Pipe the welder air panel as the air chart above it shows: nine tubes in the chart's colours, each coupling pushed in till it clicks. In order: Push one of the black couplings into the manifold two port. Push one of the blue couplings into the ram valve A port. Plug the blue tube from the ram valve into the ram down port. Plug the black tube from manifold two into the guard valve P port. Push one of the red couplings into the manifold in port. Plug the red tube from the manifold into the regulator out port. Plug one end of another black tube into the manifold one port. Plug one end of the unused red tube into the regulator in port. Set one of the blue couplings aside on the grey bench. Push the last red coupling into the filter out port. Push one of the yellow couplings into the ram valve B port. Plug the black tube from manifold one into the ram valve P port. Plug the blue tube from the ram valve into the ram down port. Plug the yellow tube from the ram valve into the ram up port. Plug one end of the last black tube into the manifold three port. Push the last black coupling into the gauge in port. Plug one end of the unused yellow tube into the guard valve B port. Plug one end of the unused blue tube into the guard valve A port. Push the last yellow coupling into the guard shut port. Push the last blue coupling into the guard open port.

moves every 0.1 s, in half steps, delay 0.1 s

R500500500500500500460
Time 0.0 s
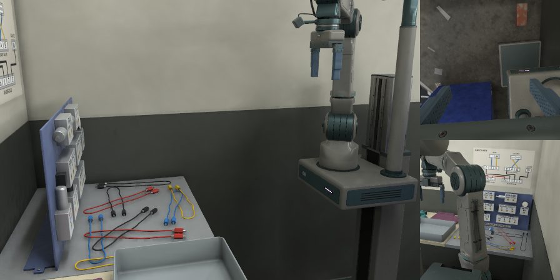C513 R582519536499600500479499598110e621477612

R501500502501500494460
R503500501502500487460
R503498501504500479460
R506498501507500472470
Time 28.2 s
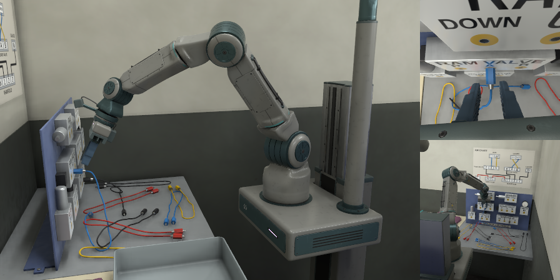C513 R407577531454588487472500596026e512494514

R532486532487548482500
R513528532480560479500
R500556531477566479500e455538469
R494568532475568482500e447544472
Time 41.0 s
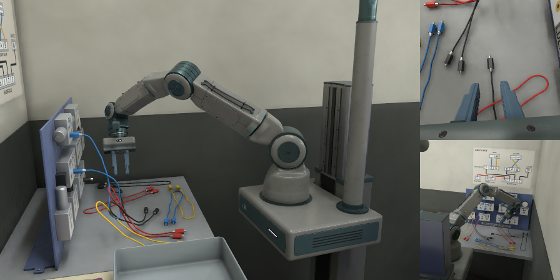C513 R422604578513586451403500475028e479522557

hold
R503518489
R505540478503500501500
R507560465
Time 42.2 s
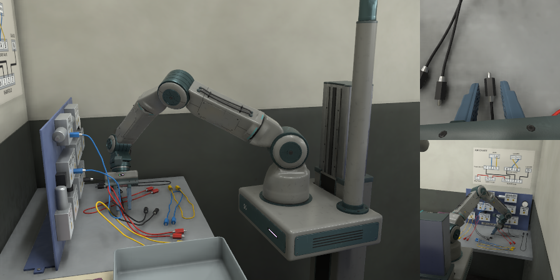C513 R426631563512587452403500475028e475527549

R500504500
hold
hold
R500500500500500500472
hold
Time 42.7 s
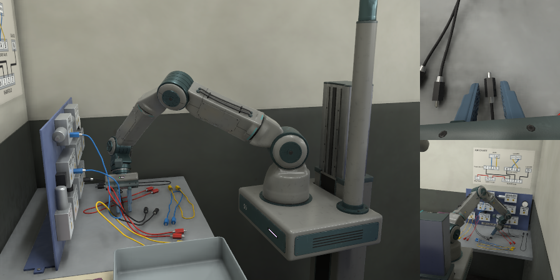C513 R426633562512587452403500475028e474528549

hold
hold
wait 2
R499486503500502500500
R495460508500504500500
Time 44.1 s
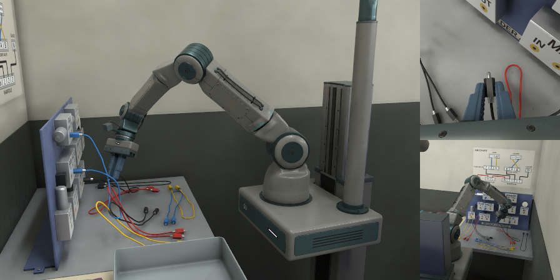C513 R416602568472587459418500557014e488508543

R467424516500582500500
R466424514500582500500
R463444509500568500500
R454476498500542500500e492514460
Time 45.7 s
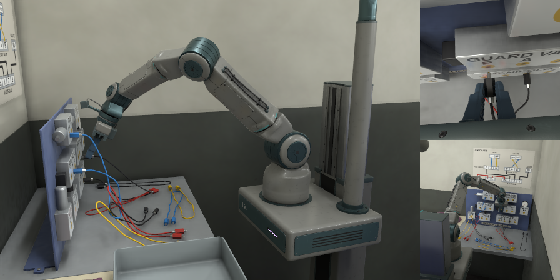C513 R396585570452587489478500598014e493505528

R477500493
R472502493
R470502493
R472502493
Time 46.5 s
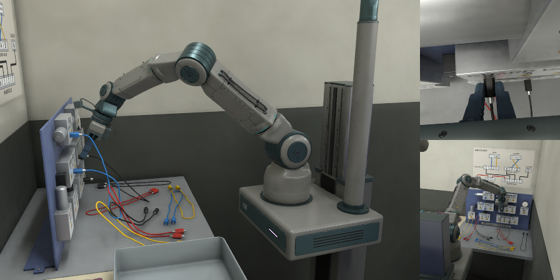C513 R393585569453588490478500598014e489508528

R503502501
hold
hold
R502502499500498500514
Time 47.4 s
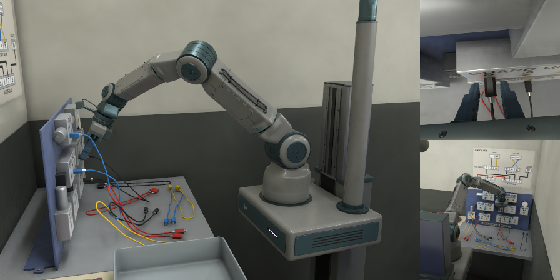C513 R393585569451587489478500597028e491507528

R525454506
R539430509500504500500
R548422517500510500500
R556442529500532500500
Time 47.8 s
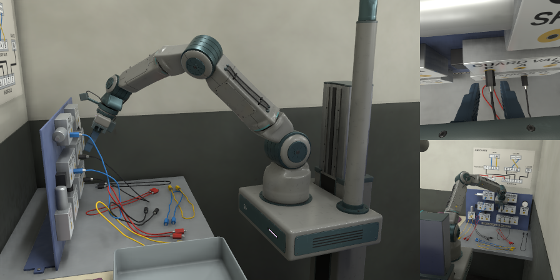C513 R398576570451587490479500598028e496502528

R556474541500556500500e543478459
R545510543500572500500e518504442
R535536544500578500500e491528433
R528548546500580500500e471548426
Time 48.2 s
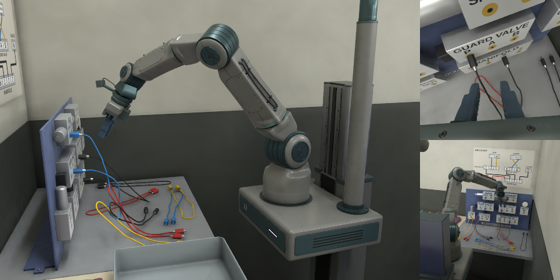C513 R409570578450586507514500599028e505497520

R528550546500580500500e458566425
R528548546502580499500e449584428
R528548546503580501500e442596437
R530550545501580502500e439606451
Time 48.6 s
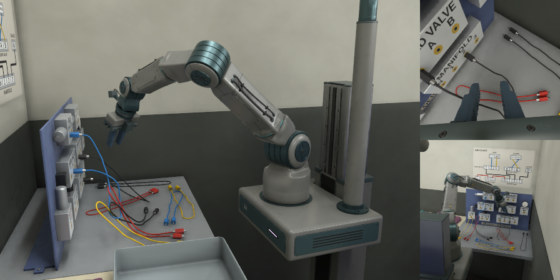C513 R416580588463587534567500574028e497510505

R530550545500580500500
R531550547500578500500
R530548545502578499500
R532548544502580499500e443598526
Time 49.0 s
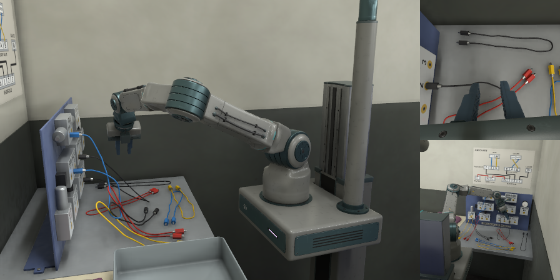C513 R422590597488586549597500524028e484532499

R532550544500580500500e446590543
R532550544500580500500e451578558
R532550544500578500500e455566572
R529564539500570500500e463562573
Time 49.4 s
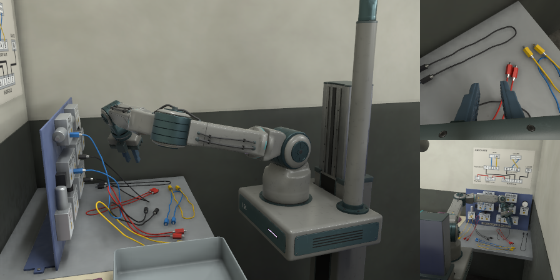C513 R429600606518586548594500466028e472551508

R524578532500558500500
R514574519500536500500
R505558509501514502500
R502532499
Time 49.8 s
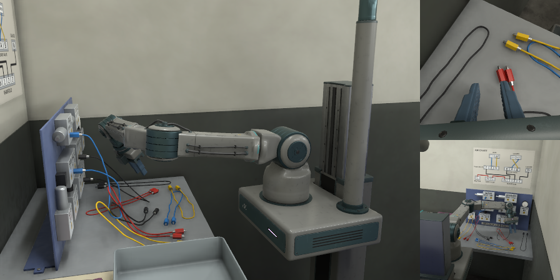C513 R434615613537585537572500430028e466563521

R501510497500500500500
R500500500
hold
R500500500498498501500
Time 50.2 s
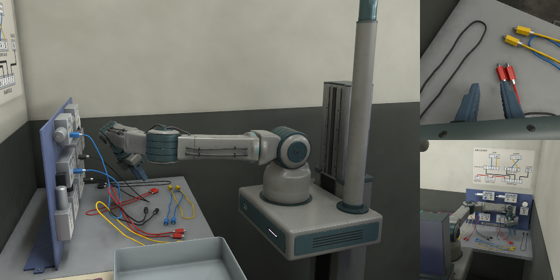C513 R434619613537585537571500429028e466565521

R501508494496492505500
R503516489489484509500
R505526481485476514500
R505534478482472516500e510472475
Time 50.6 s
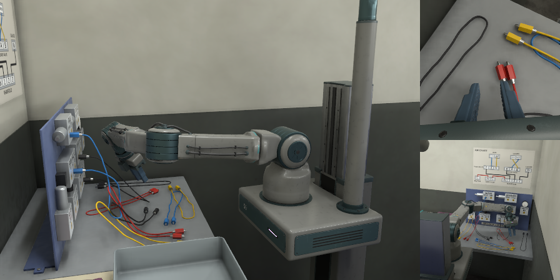C513 R434621612532588535575500434028e466563519

R506536482484478512500e506482487
R504532491490486506500e502492496
R502528499495494503500e500502500
R502524499
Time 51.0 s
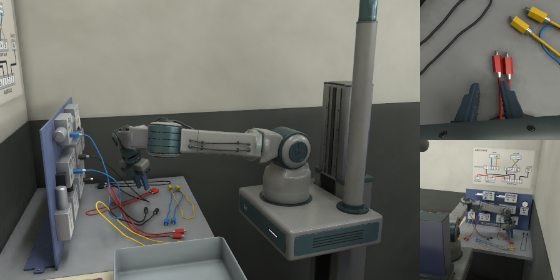C513 R435628608519594530584500446028e468559516

R508514497
R515504493
R519500488
R519500488
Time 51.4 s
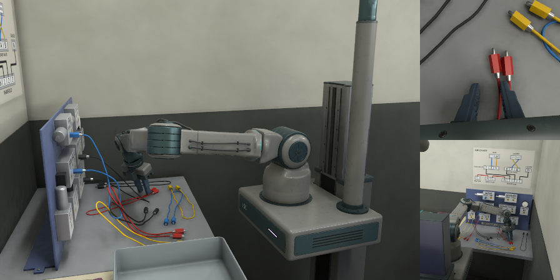C513 R437632608518594529585500447028e468559515

R515500491
R510498496
R501500509503500498500
R493500519507500496500
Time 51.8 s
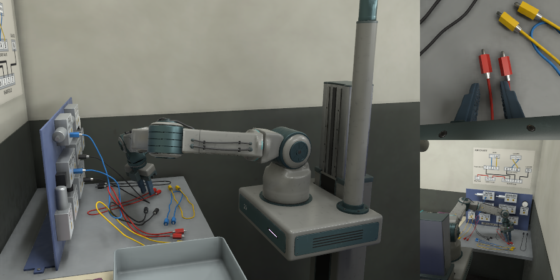C513 R440632606518594529585500447028e469558512

R496502524510500494500
R504500526512500493500
R511500526512500493500
R512502523510500494500
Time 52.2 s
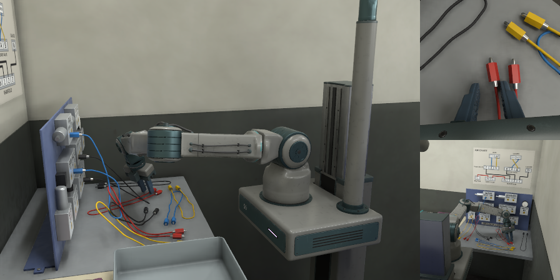C513 R440632610522591535585500447028e468562514

R511502517507500496500
R506502510
R503500505
hold
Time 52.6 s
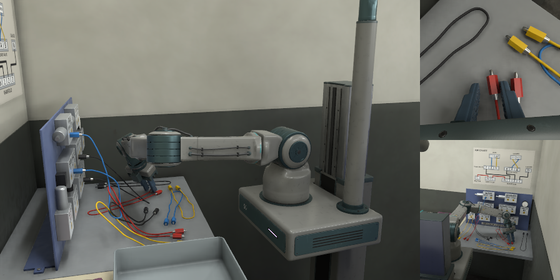C513 R442632614525588540585500447028e468565514

hold
R500500500500500500472
hold
hold
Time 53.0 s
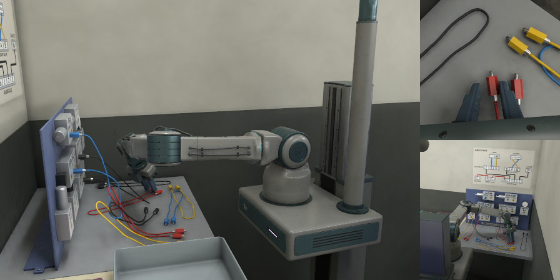C513 R442632614525588540585500447015e468565514

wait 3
R500496500e501506497
R500476500
R500450500
R501420497500496500500
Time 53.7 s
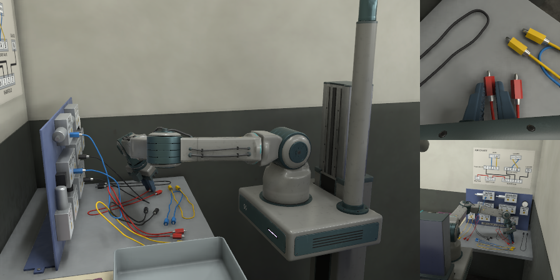C513 R442630614525588540585500447014e468565514

R503408493501486497500e513450483
R509414480500464496500e526440458
R513432468499442494500e540428440
R516456462501428494500e552422435
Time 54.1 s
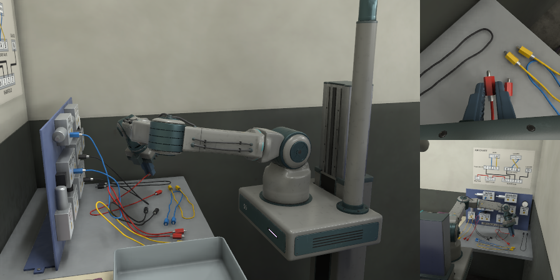C513 R443613612521588542591499458014e471553509

R518474461503424493500e557420444
R517484459502424492500e561412458
R514484458502424492500e565400476
R509486457505422492500e570390495
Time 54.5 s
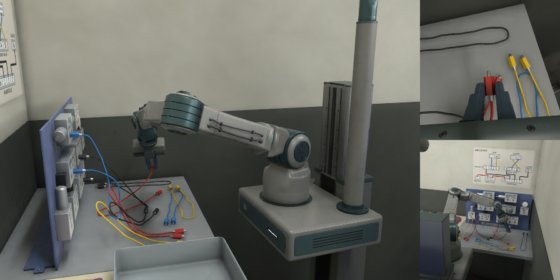C513 R446606604499588548599494512014e483535498

R503486456506422494500e574382518
R499486453506424494500
R495486454506424494500
R489486452506422494500
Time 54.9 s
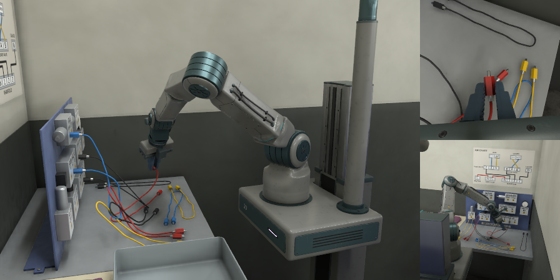C513 R447604594476586544576489564014e499511501

R487488452505422497500
R481488451505422497500e573420629
R478486450506422499500e558448612
R473492449506424501500e534472589
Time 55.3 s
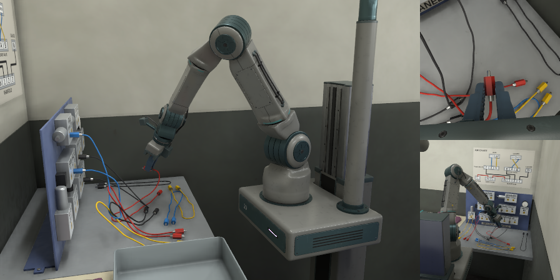C513 R444601584457586528529484594014e515489525

R468502452506428501500e505492558
R448528466504448502500e455520523
R428554479501474502500
R412550484
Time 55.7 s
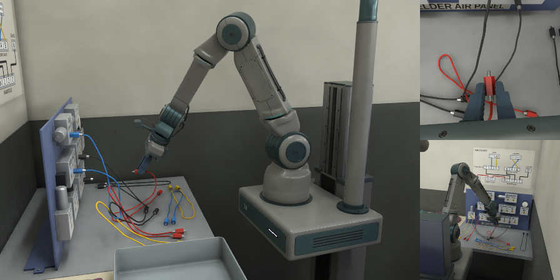C513 R437602575447584508482480596014e516487538

R403528480500498500500
R401514477
R401512477
R417512480
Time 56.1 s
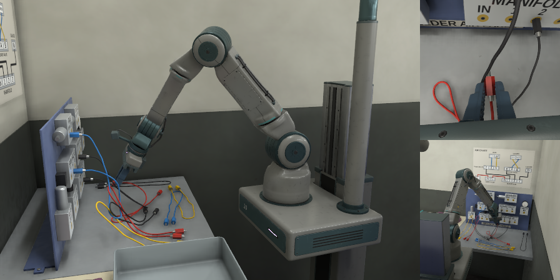C513 R417609571447584506478480596014e500498534

R441514485
R469510491
hold
hold
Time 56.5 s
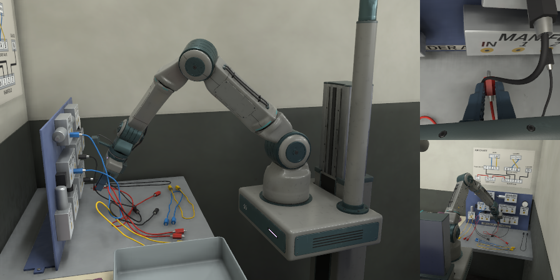C513 R403612567447584506478480595014e492505530

hold
R500500500
R503500501
R518498506502500496500
R530498514502502492500
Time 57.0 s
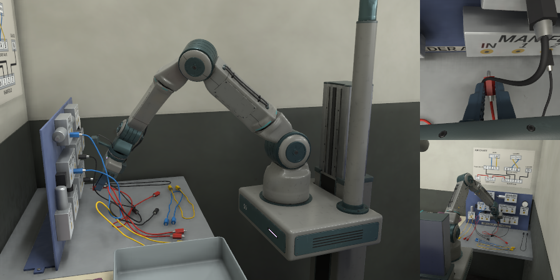C513 R403612568447584506479479596014e492505530

R522498529502502492500
R500500542503502493500e485516498
R473500528e474528492
R454500502499500498500e472534485
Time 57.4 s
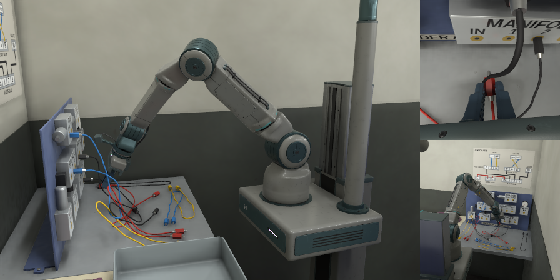C513 R407612573451587508479479595014e491506529

R458500481
R470500471
R487498468
R498498466
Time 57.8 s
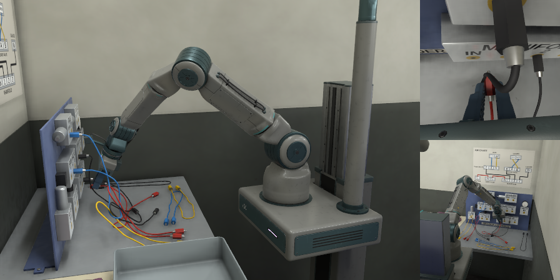C513 R399612571452587508479480596014e487511526

R504498476
hold
hold
hold
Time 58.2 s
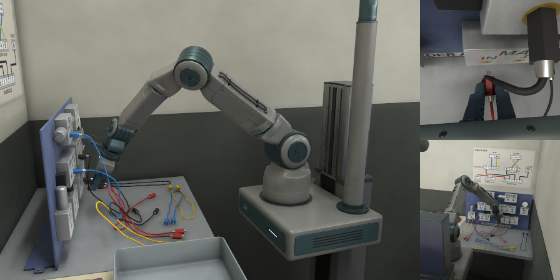C513 R399612567451587508479480596014e488511523

hold
hold
hold
hold
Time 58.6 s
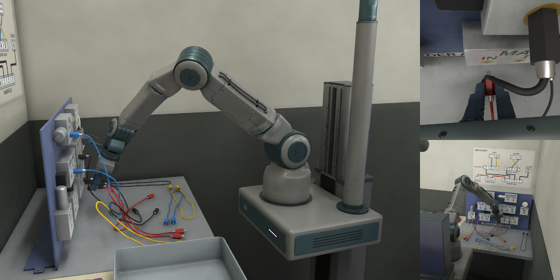C513 R399612567452587508479480596014e488511523

hold
hold
R488502496
R475502494
R471502492
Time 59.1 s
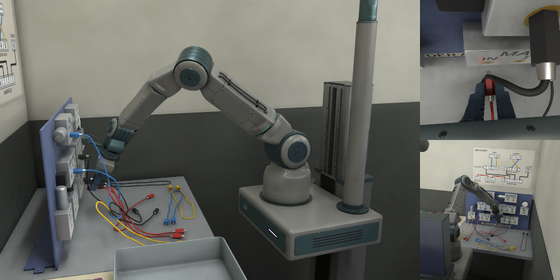C513 R399612566452587508479480596014e488511523

R475500494
R474500492
R469500491
hold
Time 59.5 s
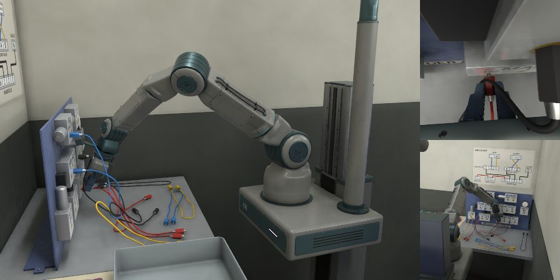C513 R395612566453588508479480596014e485515521

hold
R489500497
R497500499
R500500500
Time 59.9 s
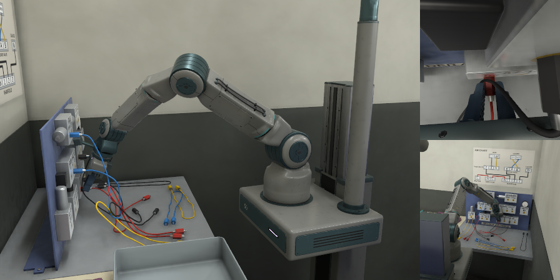C513 R394612565453588509479479596014e485515521

R503500501
R503500501500498500500
hold
hold
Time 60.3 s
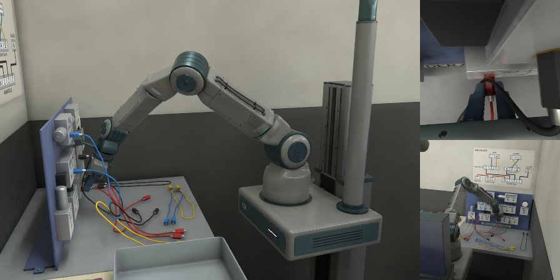C513 R394612565451587508479479595014e486514522

R502500499501500497514
hold
hold
hold
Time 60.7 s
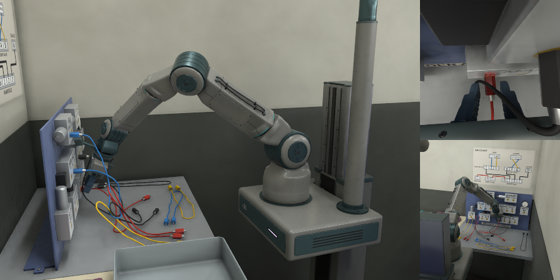C513 R394612565452587508479479595028e486514522

R503498501500500500500
R522488505
R542478511499504503500e529464505
R559468523495522508500e543454497
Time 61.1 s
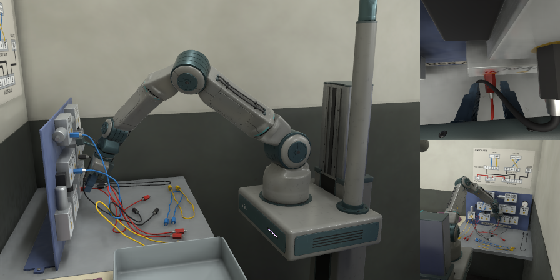C513 R396611566452587508479479595028e487512522

R566466530493542511500
R558470533493560516500
R547478534494570518500
R539482532498576520500
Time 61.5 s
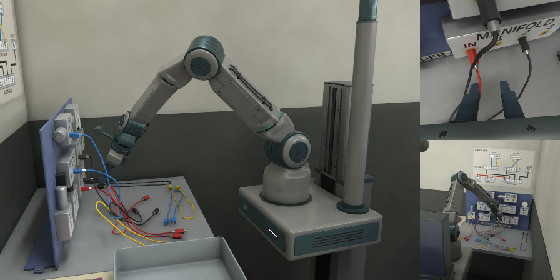C513 R409604571448583519508482598028e497503520

R540482534501578521500e504564370
R539480532503576520500e494608346
R537478533505576520500e488646348
R537478533508576516500e482670372
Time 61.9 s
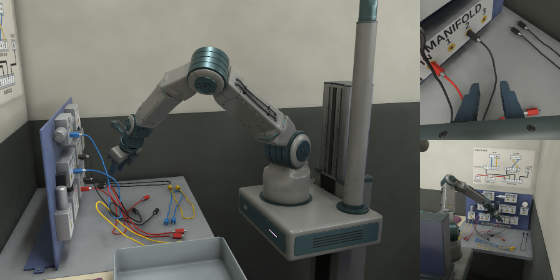C513 R418601579455577546561489579028e498515496

R539478532508576514500e474674415
R540480534508576509500e468654456
R542482533506576506500e459626495
R543482535503576505500e450590526
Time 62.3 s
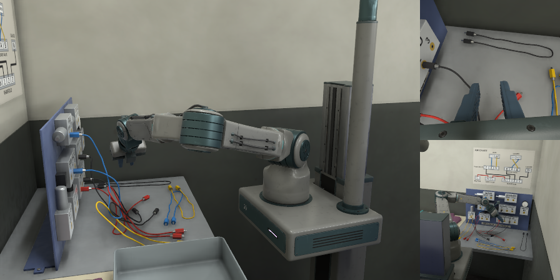C513 R426596585480570569594494534028e493548477

R543484535500576504500e447566544
R543488535499576506500
R542496533499574506500
R536528527498564504500
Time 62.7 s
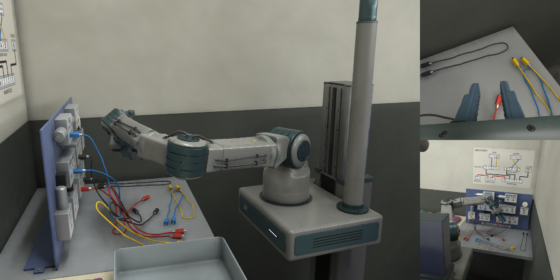C513 R435592592517569570598498478028e483563485

R527564521496548505500
R515586512493528504500
R505590504493510504500e490542511
R501578502495500503500e500538500
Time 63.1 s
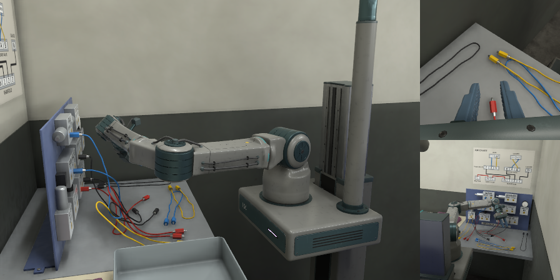C513 R441603597539572558583500445028e475569496

R500560500497500502500e502530499
R502532499497500502500
R500512500
hold
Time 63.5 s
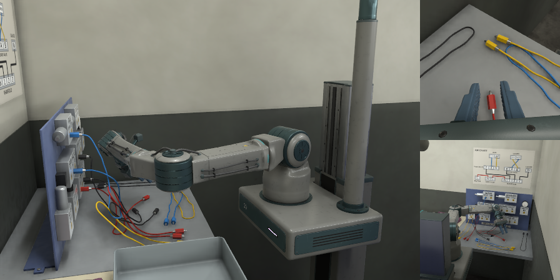C513 R441616597538574556583500444028e475575496

hold
R493512493493498504500
R488528484485494509500
R483546480476492515500
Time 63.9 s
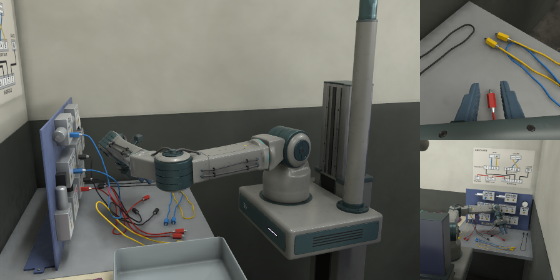C513 R441617596536576554583500445028e475575496

R484556482473492517500
R495550496481494512500
R503538508e498512504
R505528509
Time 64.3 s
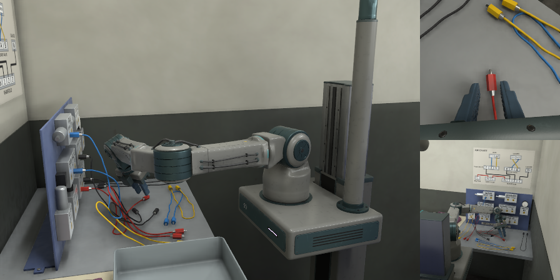C513 R438628593526587543586500449028e475570497

R504522507
R502512503
hold
hold
